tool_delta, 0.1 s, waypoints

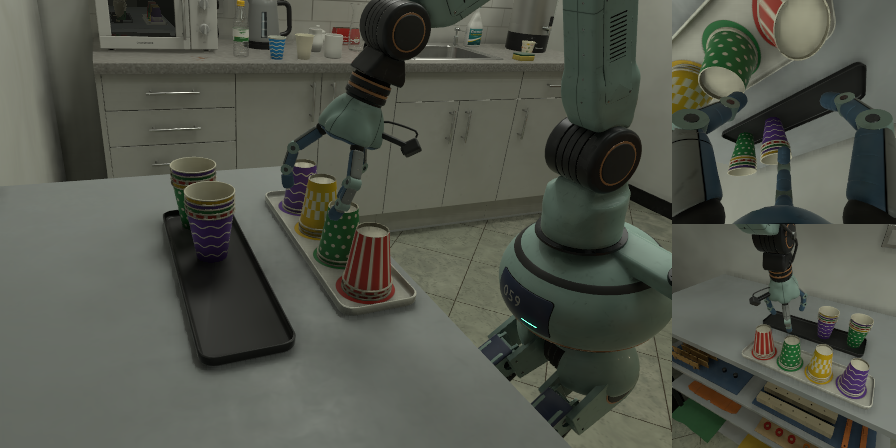R 3 314 731, -32 94 -9, -58 -27 -77, 92, tips 0 -54 147, 46 27 147, -46 27 147. Base. Camera 1306, 3 44 90, 100 -7 0

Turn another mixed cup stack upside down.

R399550521517499449508t500497500i504502500m496502500 B500500500
